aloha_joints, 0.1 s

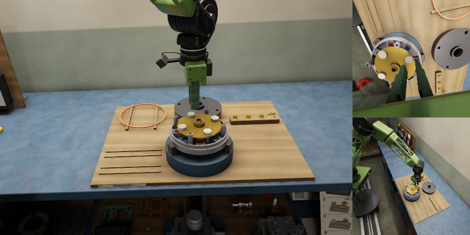R joints 6 33 99 0 47 -133, 845 -82 139, 0 0 -100, 79 61 0, 21. Torso joints 577. Base. Camera 218 -441 538, 71 48 -51, 54 -84 -4
[0.103, 0.582, 1.732, -0.003, 0.825, -2.325, 0.20, 0.577, 0.000, 0.000, 0.000]

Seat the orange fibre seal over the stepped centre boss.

[0.040, 0.582, 1.757, -0.002, 0.801, -2.246, 0.20, 0.577, 0.000, 0.000, 0.000]
